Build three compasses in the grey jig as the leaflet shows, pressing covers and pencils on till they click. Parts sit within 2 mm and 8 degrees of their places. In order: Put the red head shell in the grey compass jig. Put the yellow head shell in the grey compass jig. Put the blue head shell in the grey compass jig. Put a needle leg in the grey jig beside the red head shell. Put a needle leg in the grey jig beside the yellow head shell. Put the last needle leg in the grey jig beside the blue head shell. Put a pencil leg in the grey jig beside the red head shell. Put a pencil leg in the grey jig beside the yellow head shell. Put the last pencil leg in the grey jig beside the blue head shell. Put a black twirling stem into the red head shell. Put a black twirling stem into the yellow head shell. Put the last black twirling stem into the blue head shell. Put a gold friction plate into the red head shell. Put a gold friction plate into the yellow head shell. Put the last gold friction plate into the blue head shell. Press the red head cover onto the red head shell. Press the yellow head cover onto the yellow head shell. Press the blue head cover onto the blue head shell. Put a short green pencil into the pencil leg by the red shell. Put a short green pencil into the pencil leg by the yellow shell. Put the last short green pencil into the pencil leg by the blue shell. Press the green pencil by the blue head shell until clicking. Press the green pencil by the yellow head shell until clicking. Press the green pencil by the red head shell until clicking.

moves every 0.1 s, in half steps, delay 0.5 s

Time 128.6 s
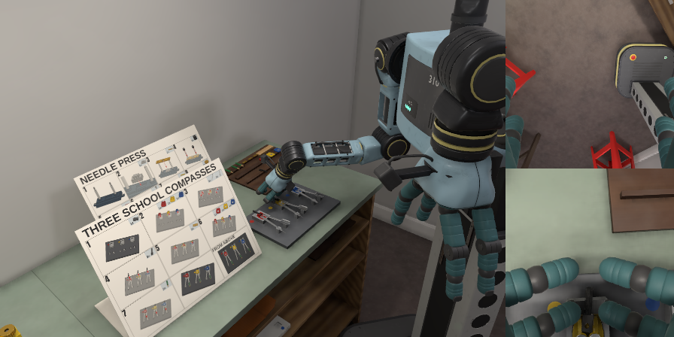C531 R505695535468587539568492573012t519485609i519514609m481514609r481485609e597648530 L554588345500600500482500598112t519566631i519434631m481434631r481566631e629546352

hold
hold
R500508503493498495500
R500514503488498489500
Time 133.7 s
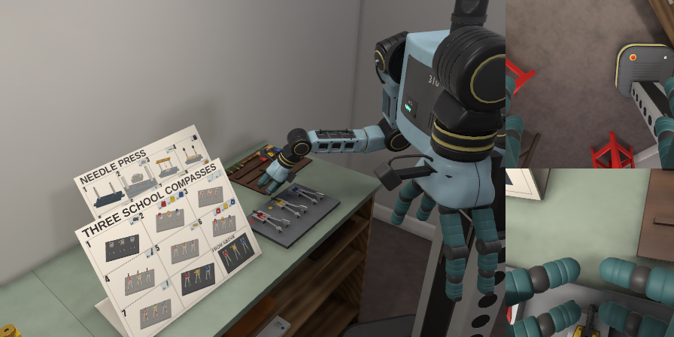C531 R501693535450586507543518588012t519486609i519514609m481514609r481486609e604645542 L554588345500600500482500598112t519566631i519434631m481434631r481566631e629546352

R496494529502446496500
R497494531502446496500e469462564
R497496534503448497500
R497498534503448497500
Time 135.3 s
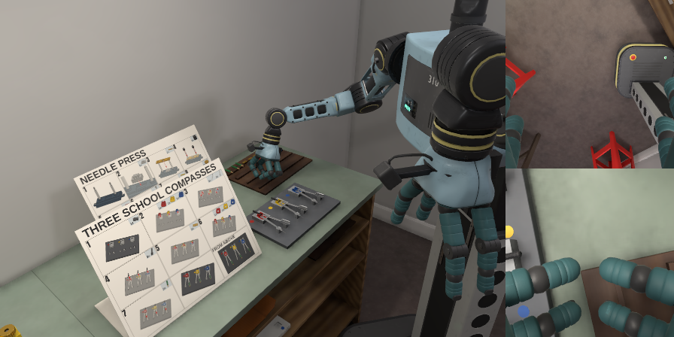C531 R499691550477591466436511576012t519486609i519514609m481514609r481486609e587627575 L554588345500600500482500598112t519566631i519434631m481434631r481566631e629546352

R503500539506446501500
R505500537507446502500
R505500537505448503500
R505502537505448503500
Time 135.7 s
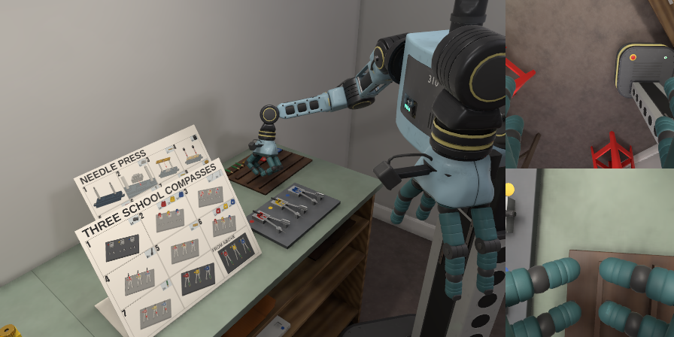C531 R499691556487592464417510554012t519486609i519514609m481514609r481486609e581624576 L554588345500600500482500598112t519566631i519434631m481434631r481566631e630546352

R506502536505448503500
R505504535505448503500
R507504533505448503500
R507504531505448503500
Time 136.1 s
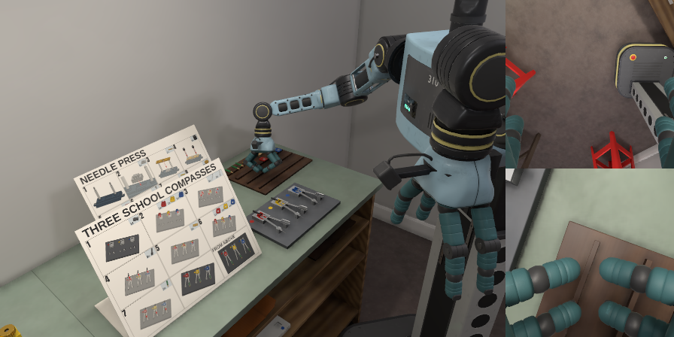C531 R499692562497593464404508528012t519486609i519514609m481514609r481486609e575622577 L554588345500600500482500598112t519566631i519434631m481434631r481566631e630546352

R506504529505448503500
R507504528504448505500
R506506526504448505500
R506506523503448503500
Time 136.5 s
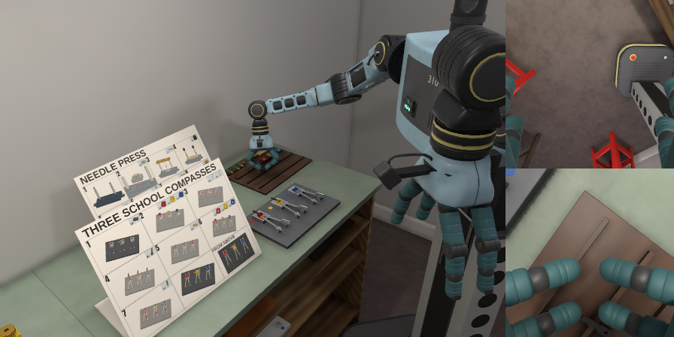C531 R500692568505594467400506499012t519486609i519514609m481514609r481486609e570620576 L554588345500600500482500598112t519566631i519434631m481434631r481566631e630546352

R508508522503448503500
R508506519502448506500
R508506516502448506500
R507506515502448506500
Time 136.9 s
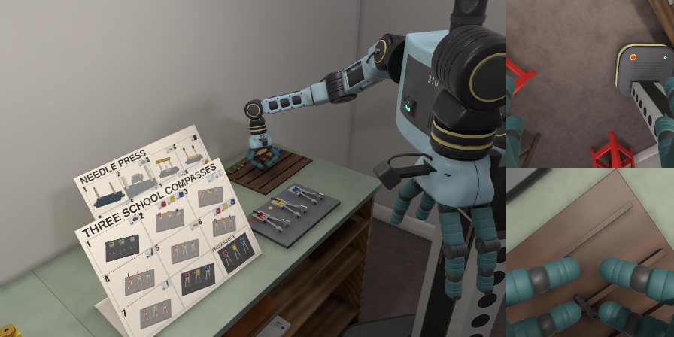C531 R501693573512595472404504471012t519486609i519514609m481514609r481486609e566619575 L554588345500600500482500598112t519566631i519434631m481434631r481566631e630546352

R506506513501450504500
R505504509501464504500
hold
R503500503501492502500
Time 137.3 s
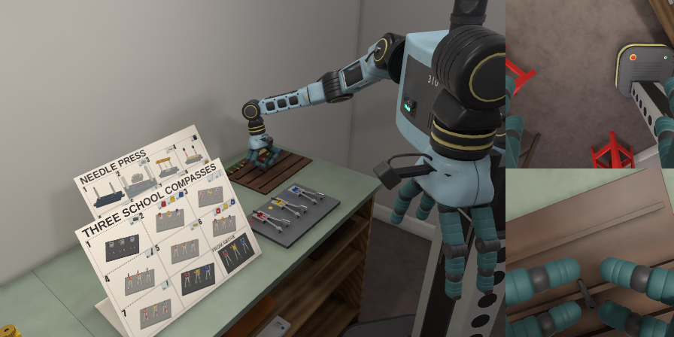C531 R502694577518596477417502445012t519486609i519514609m481514609r481486609e564618574 L554588345500600500482500598112t519566631i519434631m481434631r481566631e630546352

hold
hold
hold
R503500500500496500500
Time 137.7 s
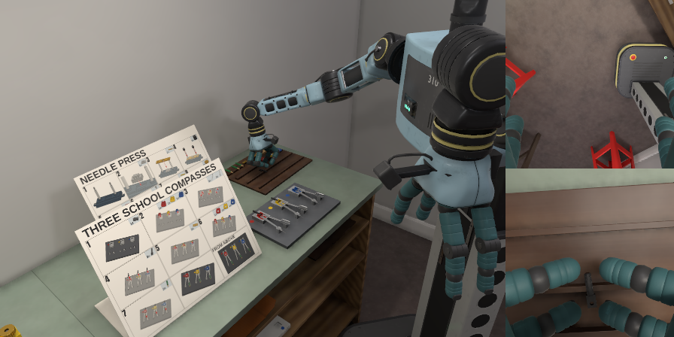C531 R503696579521596483435500424012t519486609i519514609m481514609r481486609e563618574 L554588345500600500482500598112t519566631i519434631m481434631r481566631e630546352

R501500502500490500500
hold
R501500502
hold
hold
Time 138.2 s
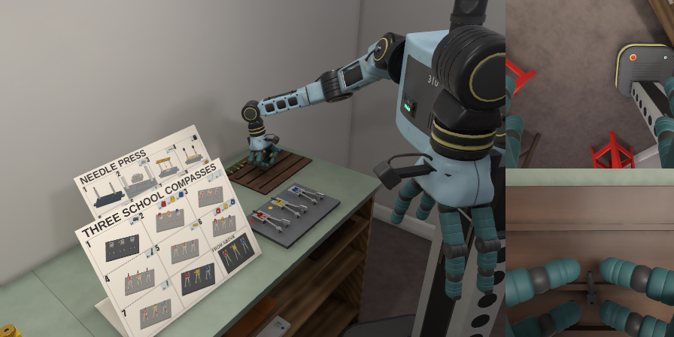C531 R503696580521597484438500422012t519486609i519514609m481514609r481486609e563618574 L554588345500600500482500598112t519566631i519434631m481434631r481566631e630546352

hold
hold
hold
R503498497
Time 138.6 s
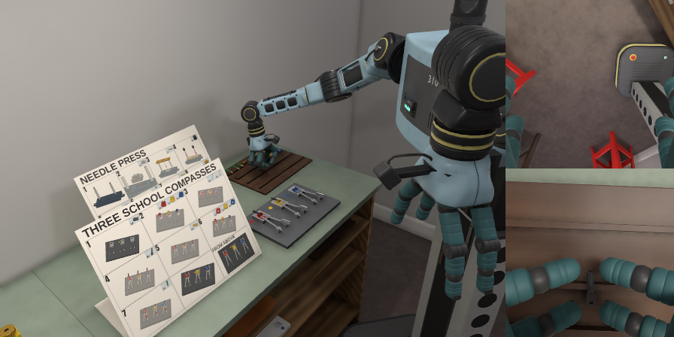C531 R503696580521597485441500419012t519486609i519514609m481514609r481486609e562618574 L554588345500600500482500598112t519566631i519434631m481434631r481566631e630546352

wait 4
R503508500498496501500
R503518500498492501500
R503522500500492500500
R502522499
R502518499
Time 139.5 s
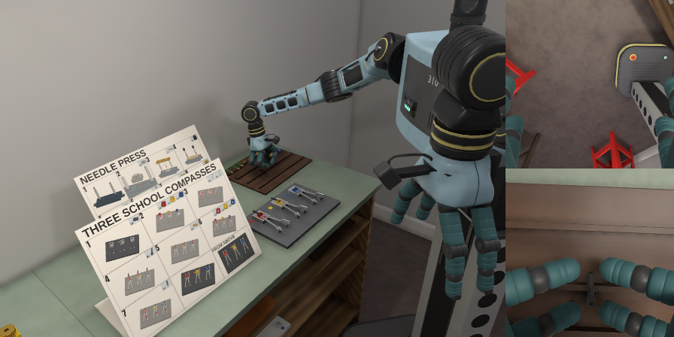C531 R503696580521597485441501419012t519486609i519514609m481514609r481486609e563618574 L554588345500600500482500598112t519566631i519434631m481434631r481566631e630546352

R502514499
hold
hold
hold
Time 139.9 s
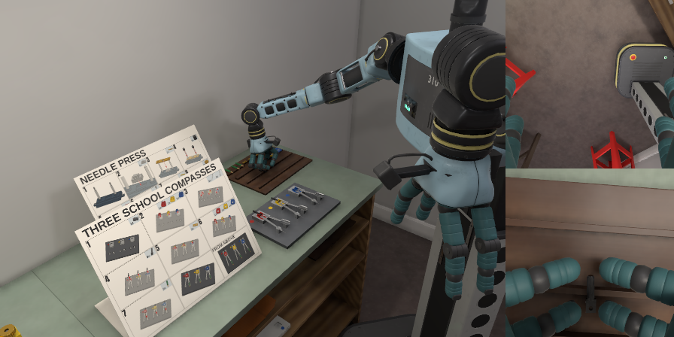C531 R503699580522596485444500417012t519486609i519514609m481514609r481486609e562618573 L554588345500600500482500598112t519566631i519434631m481434631r481566631e630546352

Rt500505500i500495500m500495500r500505500
hold
Rt500505500i500495500r500505500
Rt500505500i500495500m500495500r500505500
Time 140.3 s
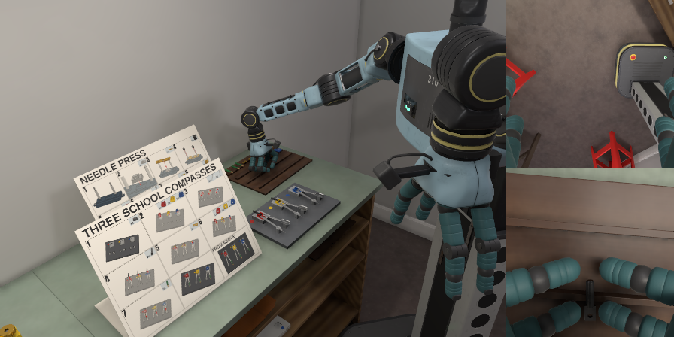C531 R503701579522596486444500417012t519486609i519514609m481514609r481486609e561619572 L554588345500600500482500598112t519566631i519434631m481434631r481566631e630546352

Rt500505500i500495500m500495500r500505500
R503492500i500495500m500495500r500505500
R503486500t500501499i500498499m500499499r500502499
R503478500m500498497r500502497
R505472496i500498497m500498497r500502497
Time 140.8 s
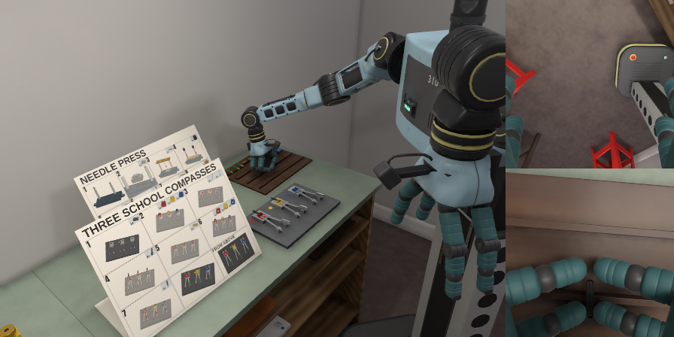C531 R503701579522596486444500417003t519491609i519510609m481510609r481490609e561619572 L554588345500600500482500598112t519566631i519434631m481434631r481566631e630546352

R508470491
R513474484t500501499
R511480486
hold
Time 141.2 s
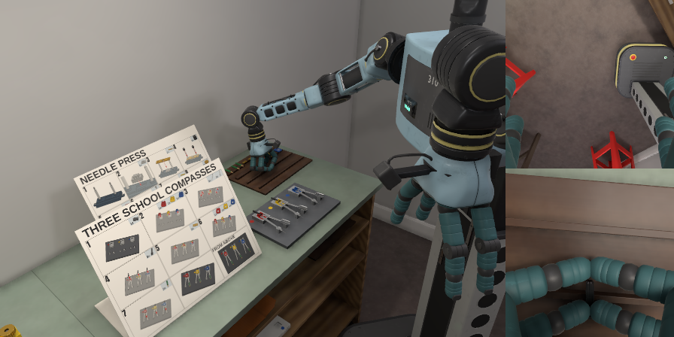C531 R503700579522597486444500417000t519494610i519507610m481508610r481492610e561619572 L554588345500600500482500598112t519566631i519434631m481434631r481566631e630546352

hold
hold
hold
R500498497500516500500
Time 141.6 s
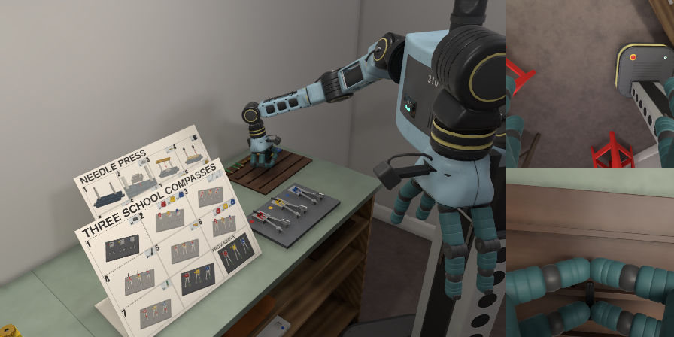C531 R504696578522597486444501417000t519494609i519507609m481508609r481492609e564618575 L554588345500600500482500598112t519566631i519434631m481434631r481566631e630546352

R501496494500532500500
R498494491498544501500
R498494491498550501500
R498494488500552500500i500499499
R500492487500552500500
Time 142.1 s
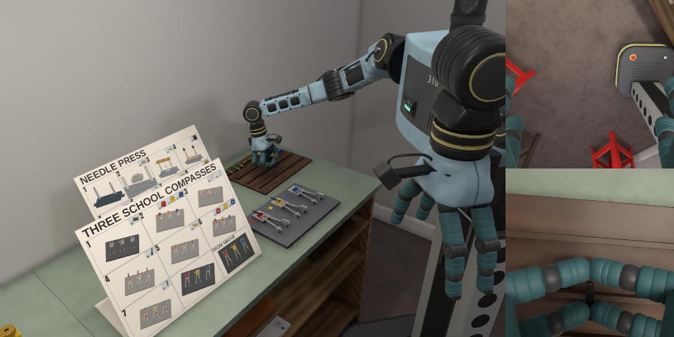C531 R505695577522597486444500417000t519494609i519507608m481508609r481492609e565617576 L554588345500600500482500598112t519566631i519434631m481434631r481566631e630546352

R503492485500552500500
R506492482500552500500
R506494479500552500500
R506494479500552500500e530496514
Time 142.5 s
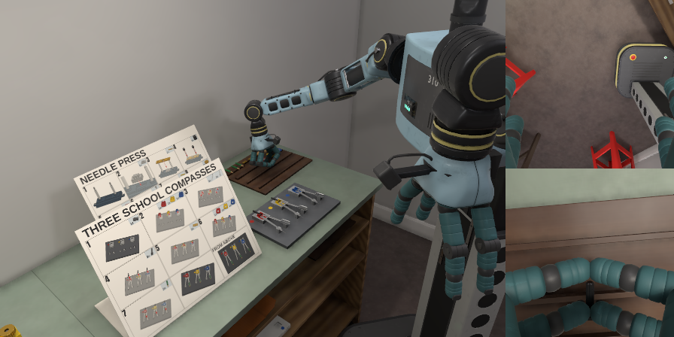C531 R504694576518597481429500430000t519494609i519507608m481508609r481492609e567618577 L554588345500600500482500598112t519566631i519434631m481434631r481566631e630546352

R507494477498552501500
R509496477498552501500
R511496476498552501500
R513496474500552500500
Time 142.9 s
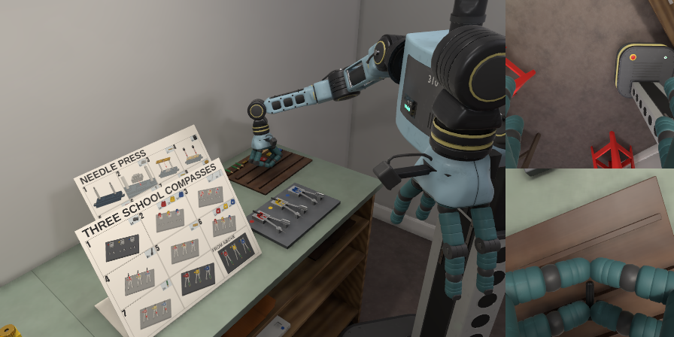C531 R504693573512597477412500453000t519494609i519507609m481508609r481492609e570618578 L554588345500600500482500598112t519566631i519434631m481434631r481566631e630546352

R513496471500552500500
R514496470500552500500
R516498472498552501500
R516498472498552501500
